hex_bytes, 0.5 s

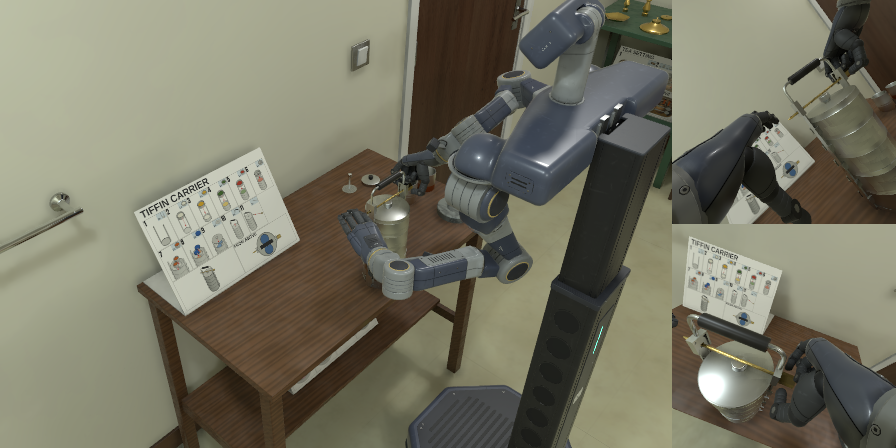R 184 1008 1423, -25 93 -26, -71 1 70, 18, tips 17 24 106, 17 69 107, 7 44 68, -10 40 61, -21 39 55. L 62 1033 1241, -25 74 62, 28 67 -69, 96, tips 15 28 114, 21 -121 115, 4 -122 116, -13 -122 112, -28 -118 91. Base. Camera 1255, 0 62 79, 100 0 0

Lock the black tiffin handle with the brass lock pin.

6D680475E800800800D118008008008008008007FA7FE8368017FE8207FD801823800800800800800800002800800800800800800800800800800800800800800800800800800
